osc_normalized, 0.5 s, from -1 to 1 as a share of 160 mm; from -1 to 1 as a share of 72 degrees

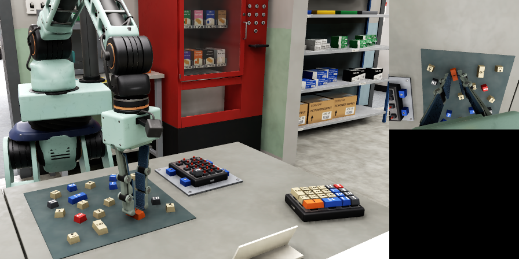R 651 85 32, 0 0 -100, 46 -89 0, 22. Camera 1341 -91 385, -88 38 -28, 40 92 0

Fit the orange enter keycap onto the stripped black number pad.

[0.001, 0.000, -0.025, 0.000, 0.000, 0.000, 0.85]
